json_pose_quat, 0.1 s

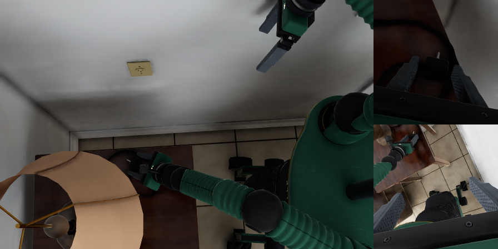R 332 -303 517, 31 23 -92, -9 -96 -27, 110. L 670 -78 41, 61 -25 -75, -38 -93 0, 56. Camera 500 114 1406, 1 -24 -97, -100 -5 1
{"right": {"position": [0.332, -0.303, 0.517], "rotation": [0.130, -0.978, 0.068, -0.151], "gripper": 0.110}, "left": {"position": [0.670, -0.078, 0.041], "rotation": [0.069, 0.918, -0.180, 0.346], "gripper": 0.056}}

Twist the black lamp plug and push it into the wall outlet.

{"right": {"rotation": [0.129, -0.978, 0.068, -0.151]}, "left": {"position": [0.671, -0.079, 0.039]}}
